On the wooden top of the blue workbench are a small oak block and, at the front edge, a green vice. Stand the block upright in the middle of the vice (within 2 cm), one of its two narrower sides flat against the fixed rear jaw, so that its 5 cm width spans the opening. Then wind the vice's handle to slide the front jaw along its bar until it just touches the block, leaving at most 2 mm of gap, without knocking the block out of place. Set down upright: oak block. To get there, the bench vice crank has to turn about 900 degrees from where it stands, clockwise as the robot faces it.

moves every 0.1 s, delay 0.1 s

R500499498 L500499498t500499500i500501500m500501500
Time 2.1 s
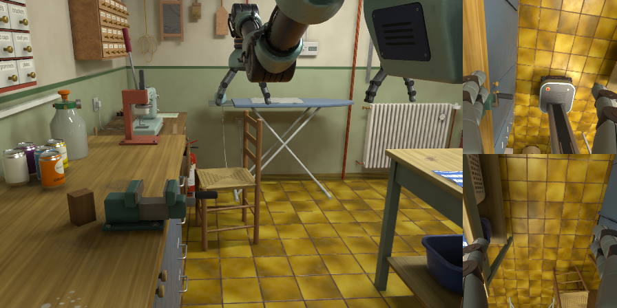C516 R627533544500600500401500486126t500425646i512574647m488574647e638501469 L510533528500600500599500514126t500575645i512426647m488426647e520501452

L495503500501501500500t500491500i500509500m500509500
L487510502502503501500t500488500i500512500m500512500
L476518502502505502500t500489500i500511500m500511500
L465523500502507502500t500492500i500511500m500511500
L457523492501510503500t500493500i500511500m500511500
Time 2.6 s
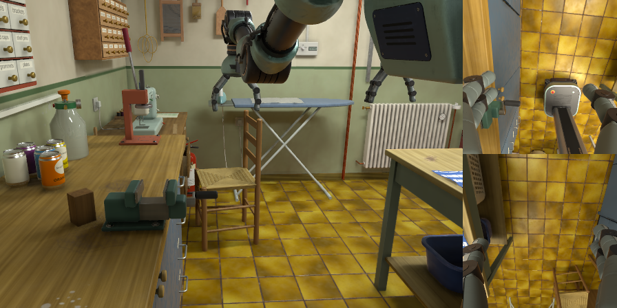C516 R627533544500600500401500486126t500425646i512574647m488574647e638501469 L502539529498600502600502508107t500563646i512439647m488439647e517502452

L455518482500511503500t500494500i500511500m500511500
L456513475499511503500t500494500i500511500m500511500
L457510471498511503500t500494500i500511500m500511500
L456510471498511503500t500493500i500504500m500504500
L455511472498511503500t500492500i500504500m500504500
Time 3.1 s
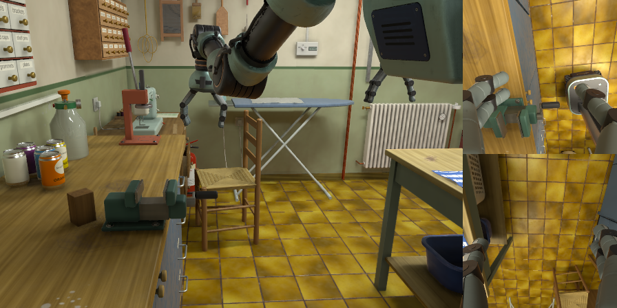C516 R627533544500600500401500486126t500425646i512574647m488574647e638501469 L477548519493600502599507487081t500553646i512455647m488455647e504508444

L456510472498511503500t500491500
L458509470498511503500t500498500i500505500m500505500
L458509468498511504500t500487498i500515498m500515498
L459508468498511504500t500498500i500501500m500501500
L458508468498511503500t500490499i500504500m500504500
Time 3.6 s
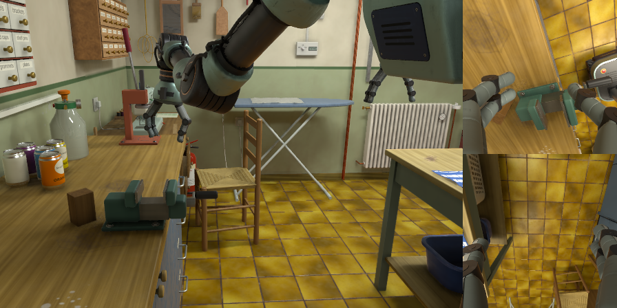C516 R627533544500600500401500486126t500425646i512574647m488574647e638501469 L453555503487599500593512466059t500541645i512465646m488465646e490512431

L458509468498511503500t500503500i500493500m500493500
L458509467498511504500i500495500m500495500
L459508467498511504500
L460509466498512504500
L463510466499512504500
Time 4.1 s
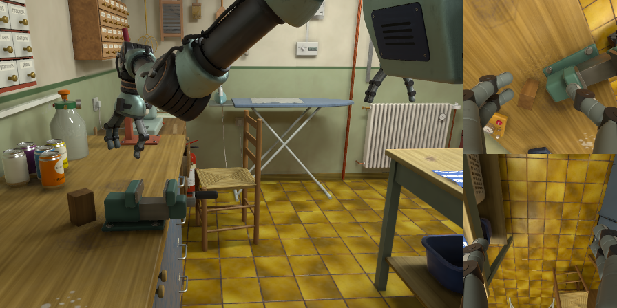C516 R627533544500600500401500486126t500425646i512574647m488574647e638501469 L428560486481598499583516446066t500542645i512459647m488459647e476512416

L465513467499511504500
L468517468499510504500
L477516474499508504500
L485511481499506503500
L492506488500504502500
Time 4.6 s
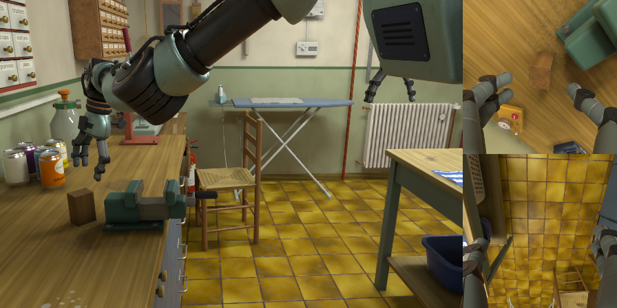C516 R627533544500600500401500486126t500425646i512574647m488574647e638501469 L411569470474597501570520431067t500542645i512458647m488458647e468510402

L498502495
R502499499 L501499498
hold
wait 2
L502498498
L503497498
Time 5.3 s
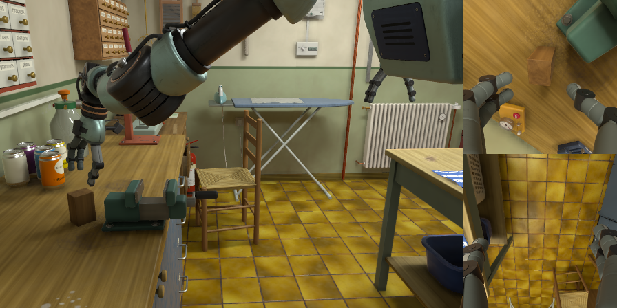C516 R627533544500600500401500486126t500425646i512574647m488574647e638501469 L409570469473596502568521430067t500542645i512458647m488458647e467510399

L503497498
L502498498
hold
hold
L499506500t500495500i500505500m500505500
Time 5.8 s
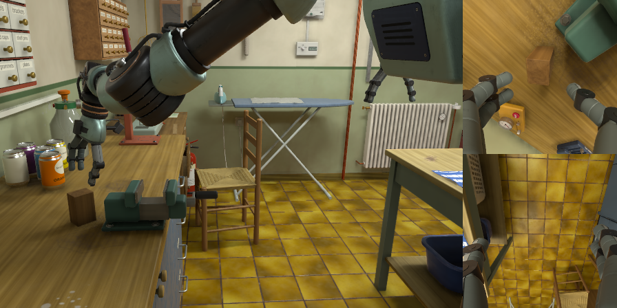C516 R627533544500600500401500486126t500425646i512574647m488574647e638501469 L410570468473596502568521430067t500542645i512458647m488458647e467510398

L498515501500499500500
L497523501500498500500t500495500i500505500m500505500
L495527501t500495500i500505500m500505500
L495525500t500495500i500505500m500505500
L496520499t500495500i500505500m500505500
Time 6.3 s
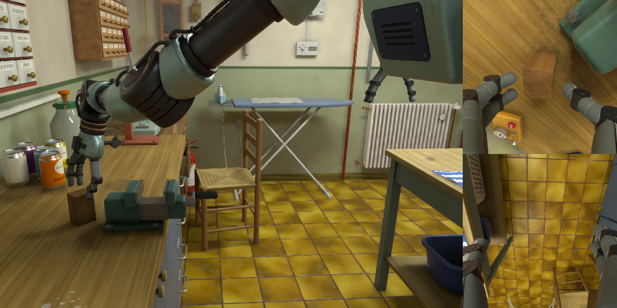C516 R627533544500600500401500486126t500425646i512574647m488574647e638501469 L407581469474596501570520431055t500536645i512464647m488464647e470512404

L498513499t500495500i500505500m500505500
L500507499t500495500i500505500m500505500
Lt500495500i500505500m500505500
Lt500495500i500505500m500505500
Lt500495500i500505500m500505500
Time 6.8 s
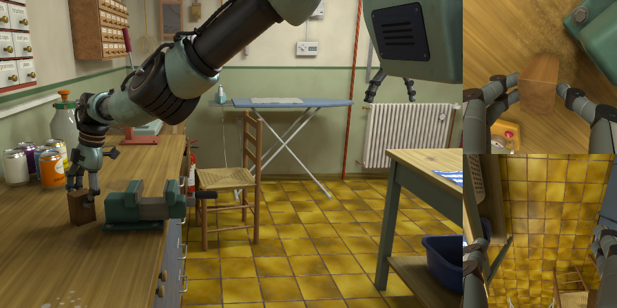C516 R627533544500600500401500486126t500425646i512574647m488574647e638501469 L406587469473596502570520431039t500528645i512472647m488472647e472512409

Lt500501500i500501500m500502500
Lt500488496i500510497m500510497
Lt500475490i500520494m500519494
Lt500465483i500527490m500526490
L501491499
L502482499500502500500m500526490
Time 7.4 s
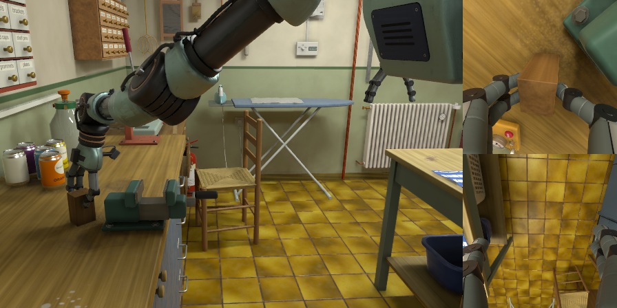C516 R627533544500600500401500486126t500425646i512574647m488574647e638501469 L406587469473596501570520431034t500526644i512474646m488475646e472512409

L503472498500504500500t500467485
L506464498500505500500
L509456498500508500500
L513454498500510500500
L519457499500513500500
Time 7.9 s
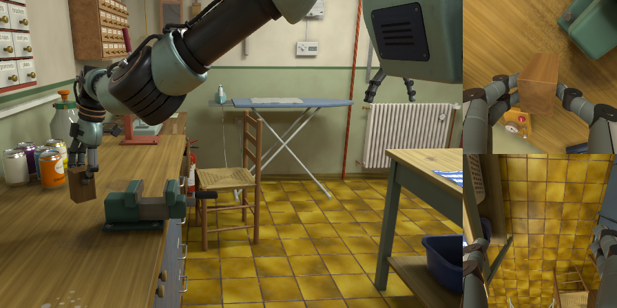C516 R627533544500600500401500486126t500425646i512574647m488574647e638501469 L408569469473596504562520424034t500526644i512474646m488474646e467510400

L526464499500515500500
L533476498500516499500
L537486498500516499500
L539495498500516500500
L541499499500516500500
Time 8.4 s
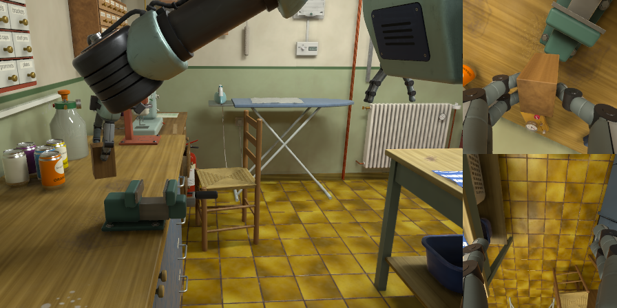C516 R627533544500600500401500486126t500425646i512574647m488574647e638501469 L425556469475596511538520410034t500526644i512474646m488474646e460503386

L542501499500516499500
L541501498500516499500
L538501498500515499500
L532500498500513499500
L524500498500509500500
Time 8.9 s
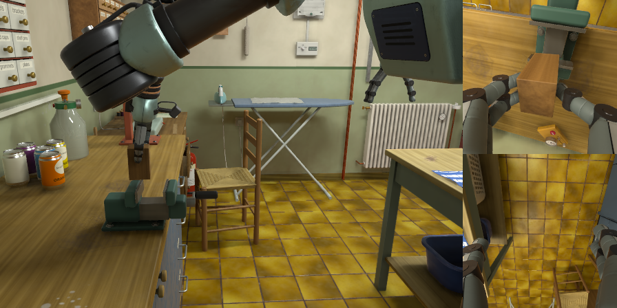C516 R627533544500600500401500486126t500425646i512574647m488574647e638501469 L446557469480596518509520402034t500526644i512474646m488474646e459502378

L515499499501505500500
L508499499500503499500
hold
hold
hold
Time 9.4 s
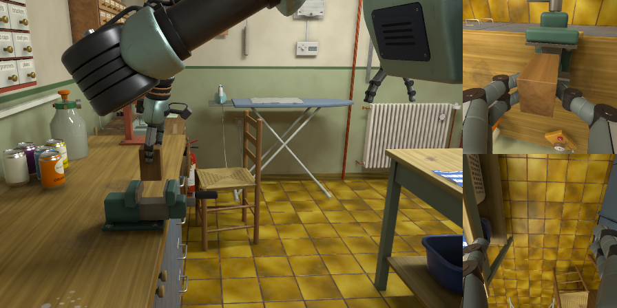C516 R627533544500600500401500486126t500425646i512574647m488574647e638501469 L452558469482597519502520402034t500526644i512474646m488474646e460503377

hold
L502504498501500501500
L502510497
L501516497
L500519498
L500519498
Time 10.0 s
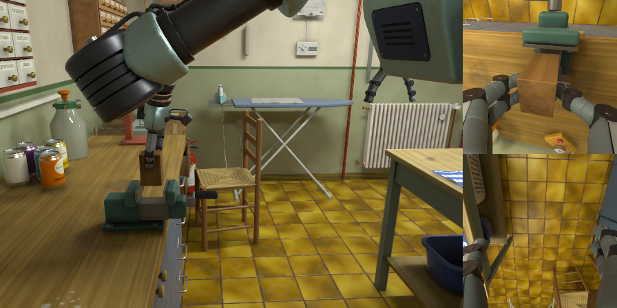C516 R627533544500600500401500486126t500425646i512574647m488574647e638501469 L452562468482596520502521402034t500526644i512474646m488474646e462506377

L500516498
L499514498
L499510498
L500505499
L500502499
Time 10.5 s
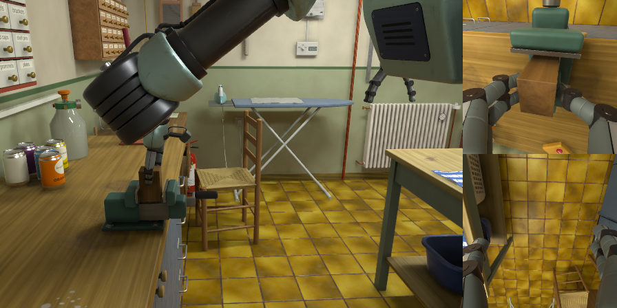C516 R627533544500600500401500486126t500425646i512574647m488574647e638501469 L451571468482596520502521402034t500526644i512474646m488474646e467512376

hold
hold
hold
Lt500475490i500521493m500520493
L501498498t500491498i500507499m500507499
L501497498t500501500i500499500m500499500
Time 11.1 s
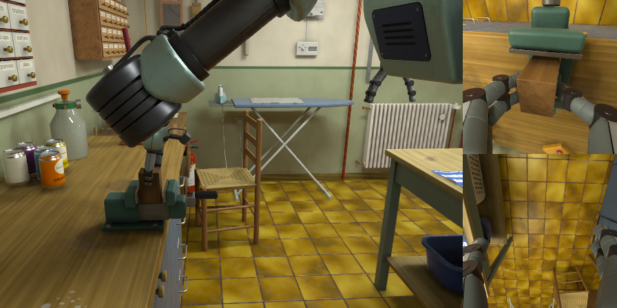C516 R627533544500600500401500486126t500425646i512574647m488574647e638501469 L450572468482596520502521402034t500526644i512474646m488474646e467513377

L501495499t500502500i500498500m500498500
L505489499t500503500i500497500m500497500
L511482499499500501500t500503500i500496500m500496500
L522477501497499502500t500505500i500495500m500495500
L532477506496499503500
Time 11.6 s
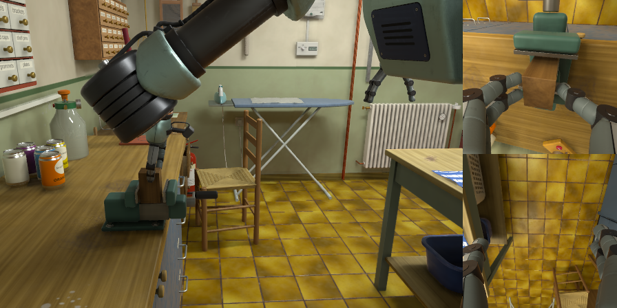C516 R627533544500600500401500486126t500425646i512574647m488574647e638501469 L453567468481596518502519402043t500530645i512470647m488470646e466511377

L536490511495499504500
L537504515494498504500t500502501
L539513517493498504500
L541519518493498504500
L542525517493498504500
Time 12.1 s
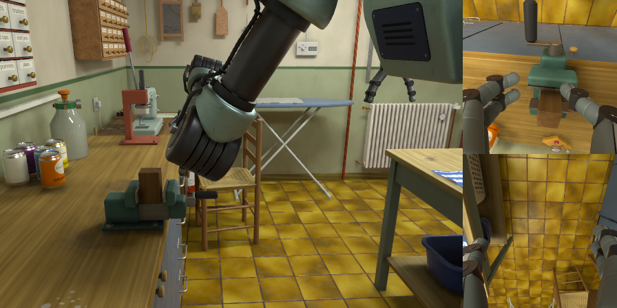C516 R627533544500600500401500486126t500425646i512574647m488574647e638501469 L473567475474596507504509400050t500534646i512467647m488467646e489531392

L536529514494499504500
L527528511496500503500
L518523507498500502500
L511515503
L504506501
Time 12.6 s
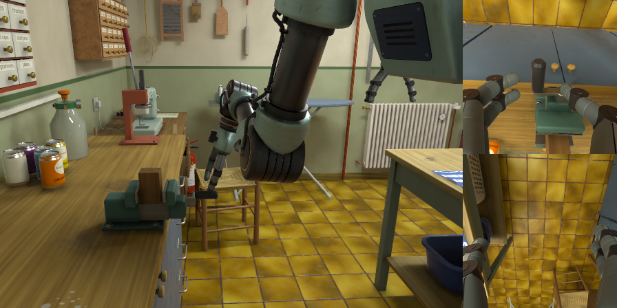C516 R627533544500600500401500486126t500425646i512574647m488574647e638501469 L488581482469595499505500400050t500535646i512467646m488467646e516539404

hold
hold
hold
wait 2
L499499499
hold
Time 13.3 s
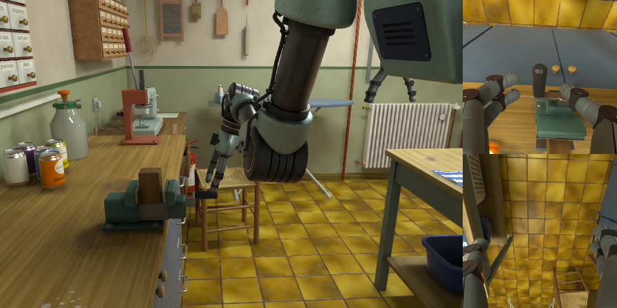C516 R627533544500600500401500486126t500425646i512574647m488574647e638501469 L489582482469595499505501400050t500535646i512467646m488467646e518539404

L499499499
hold
hold
L497506499t500496500i500503500m500503500
L494514498499499500500t500495500i500505500m500505500
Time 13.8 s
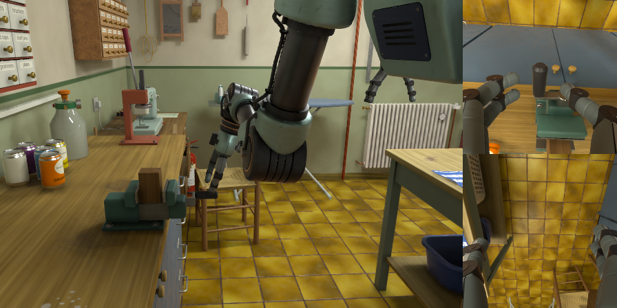C516 R627533544500600500401500486126t500425646i512574647m488574647e638501469 L488582482469595499505501400050t500534646i512467647m488467646e518539404

L492521498t500495500
L491525499t500494500i500505500m500505500
L493528499t500494500i500505500m500505500
L496526499t500494500i500505500m500505500
L499521499t500494500i500505500m500505500
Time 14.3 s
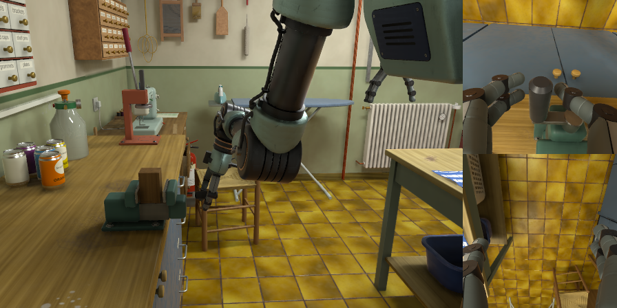C516 R627533544500600500401500486126t500425646i512574647m488574647e638501469 L484596482469595498506500400035t500526646i512474647m488474646e515539404

L500516499t500494500i500505500m500505500
L500512500t500494500i500505500m500505500
L500510501t500494500i500505500m500505500
L500510502t500494500i500505500m500505500
L500510502t500494500i500505500m500505500
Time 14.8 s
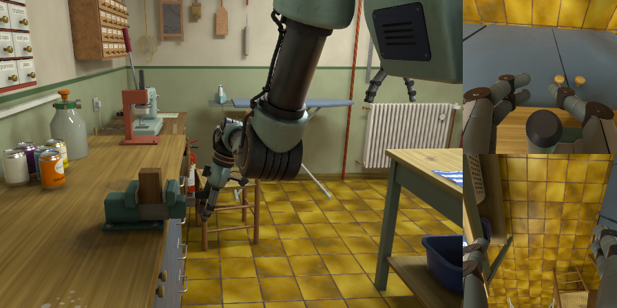C516 R627533544500600500401500486126t500425646i512574647m488574647e638501469 L483604482469595498506500400019t500517646i512481647m488481646e516539405

L501505501t500494500i500505500m500505500
L501501500t500494500i500505500m500505500
Lt500494500i500505500m500505500
Lt500494500i500505500m500505500
Li500505500m500505500
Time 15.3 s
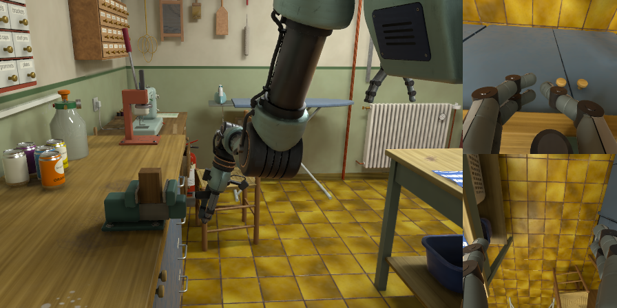C516 R627533544500600500401500486126t500425646i512574647m488574647e638501469 L483607483469595498506500400003t500508646i512488647m488488647e516538407

L500501500i500505500m500505500
L500503500i500505500m500505500
L500504501t500497498i500502499m500502499
L500506500t500487493i500509495m500509495
L501510499t500479487i500516491m500516491
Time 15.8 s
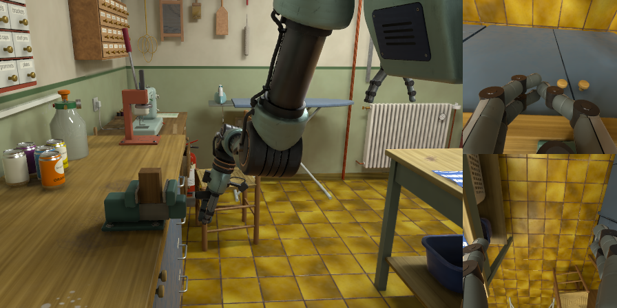C516 R627533544500600500401500486126t500425646i512574647m488574647e638501469 L483609484469595498506500400000t500504645i512494646m488494646e516538408

L501515496t500475483i500520489m500520489
L501519489t500482489i500515493m500515493
L501520480t500488493i500509496m500509496
L501518470t500496498i500503499m500503499
L500512465t500502501i500499501m500498501
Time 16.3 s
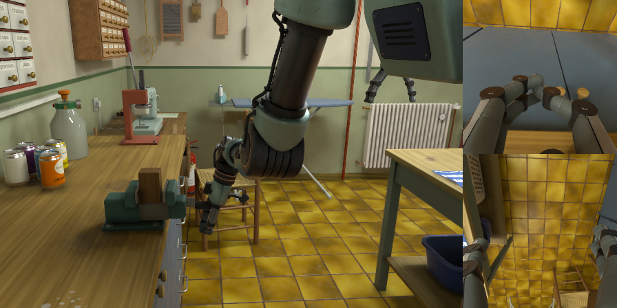C516 R628533544500600500401500486126t500425646i512574647m488574647e638501469 L484617480469595497506499400000t500500643i512496645m488496645e517538407

L500502464t500503501i500498501m500498501
L501494466t500500499
L501483468t500499500
L501476472t500499500
L501471477
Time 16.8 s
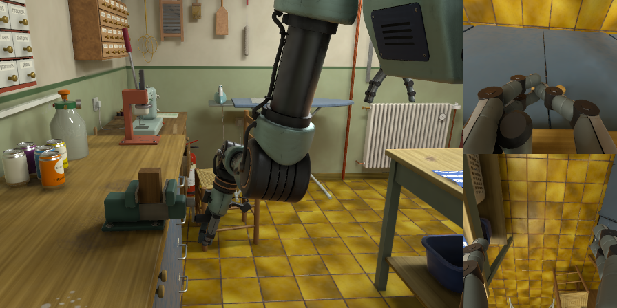C516 R627533544500600500401500486126t500425646i512574647m488574647e638501469 L484614464469595497507499400000t500502644i512493646m488494646e516542390

L501469483
L500465490
L500464495i500502499
L499464500t500494497i500506497m500510496
L500465506t500481489i500516492m500521490
